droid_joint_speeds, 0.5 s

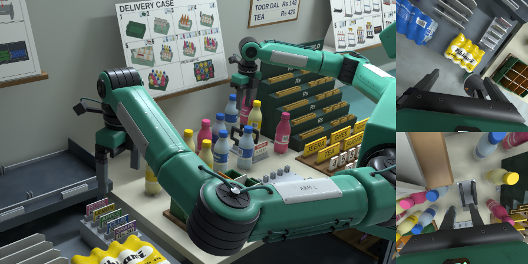R joints 85 56 -78 87 87 -98 51, 639 -401 187, -1 0 -100, -34 -94 0, 36. L joints 104 60 -87 90 -83 105 -149, 601 420 309, 0 0 -100, 0 -100 0, 110. Torso joints 590. Base. Camera 30 1241 901, 39 -81 -43, -89 -46 7

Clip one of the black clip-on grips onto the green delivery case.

[-0.13, 0.01, -0.02, 0.01, -0.06, 0.13, 0.00, 0.67, 0.00, 0.00, 0.00, 0.00, 0.00, 0.00, 0.00, 0.00, 0.000, 0.000, 0.000, 0.000]
